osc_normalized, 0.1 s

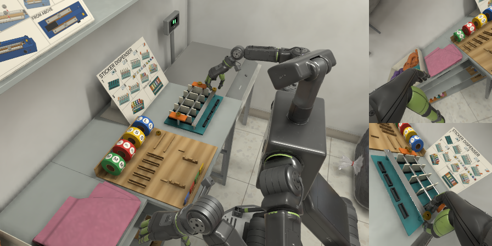R 391 -502 855, 0 0 -100, 92 39 0, 30, tips 15 24 124, 24 70 126, 6 69 125, -10 40 66, -22 40 59. L 309 438 1020, -1 0 -100, -100 0 1, 96, tips 15 12 123, 21 -106 124, 4 -106 125, -13 -107 122, -28 -104 102. Base. Camera 147 783 1792, 23 -70 -68, -95 -31 0

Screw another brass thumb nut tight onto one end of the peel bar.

[0.000, 0.000, -0.007, 0.002, 0.000, 0.277, 0.36, 0.000, 0.000, 0.000, 0.000, 0.000, 0.000, 0.000, 0.000, 0.000, 0.000, 0.000, 0.000, 0.000, 0.000, 0.000, 0.000, 0.000, 0.000, 0.000, 0.000, 0.000, -1.00, 0.000, 0.000, 0.000, 0.000, 0.000, 0.000, 0.000, 0.000, 0.000, 0.000, 0.000, 0.000, 0.000, 0.000, 0.000, 0.000, 0.000, 0.000]
